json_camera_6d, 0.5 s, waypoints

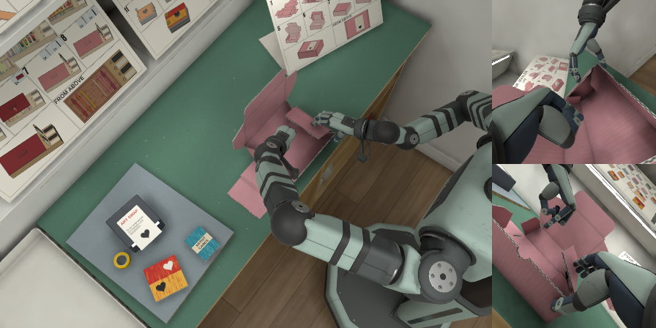R 246 -101 1391, -40 22 89, -76 -62 -19, 69, tips 13 1 105, 17 85 105, 3 80 105, -10 77 102. L 123 -59 1346, 6 23 97, -47 86 -18, 0, tips 18 -37 68, 15 -40 104, 5 -36 62, -8 -34 55. Base. Camera 2119, -4 -40 -92
{"right": {"position": [0.246, -0.101, 1.391], "rotation": [-0.512, 0.751, -0.417, -0.759, -0.623, -0.189], "gripper": 0.069, "thumb": [0.013, 0.001, 0.105], "index": [0.017, 0.085, 0.105], "middle": [0.003, 0.080, 0.105], "ring": [-0.010, 0.077, 0.102]}, "left": {"position": [0.123, -0.059, 1.346], "rotation": [0.881, 0.444, -0.164, -0.469, 0.865, -0.178], "gripper": 0.000, "thumb": [0.018, -0.037, 0.068], "index": [0.015, -0.040, 0.104], "middle": [0.005, -0.036, 0.062], "ring": [-0.008, -0.034, 0.055]}, "base": [0.000, 0.000, 0.000]}

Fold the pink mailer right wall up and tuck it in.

{"right": {"position": [0.246, -0.100, 1.392], "rotation": [-0.511, 0.752, -0.416, -0.762, -0.621, -0.186], "gripper": 0.069, "thumb": [0.013, -0.002, 0.105], "index": [0.018, 0.081, 0.105], "middle": [0.003, 0.080, 0.105], "ring": [-0.010, 0.082, 0.102]}, "left": {"position": [0.086, -0.044, 1.323], "rotation": [0.802, 0.584, 0.128, -0.537, 0.797, -0.275], "gripper": 0.000, "thumb": [0.018, -0.037, 0.067], "index": [0.015, -0.040, 0.105], "middle": [0.005, -0.036, 0.062], "ring": [-0.008, -0.034, 0.056]}, "base": [0.000, 0.000, 0.000]}
